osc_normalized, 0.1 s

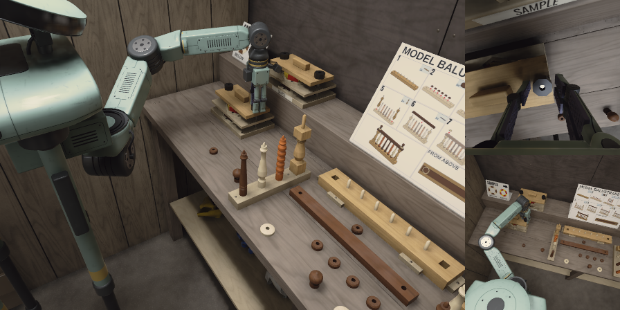R 769 111 118, -1 0 -100, -22 -98 0, 44. Base. Camera 113 -821 763, 41 68 -61, 86 -51 0

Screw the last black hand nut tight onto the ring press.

[0.001, 0.000, -0.002, 0.005, -0.003, 0.336, 0.26, 0.000, 0.000, 0.000]
